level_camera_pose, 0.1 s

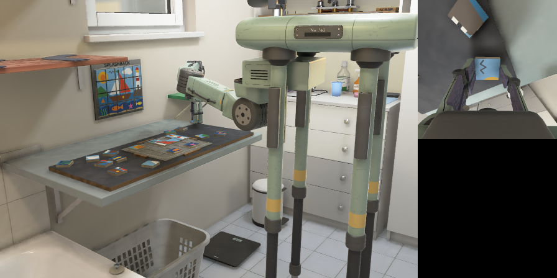R -72 433 1970, 0 100 0, -42 0 91, 46. Base. Camera 490, 0 26 96, 100 2 0
R482608742500600500458500591046 B500500500

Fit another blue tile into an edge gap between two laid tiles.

R478605735500600500477500597039
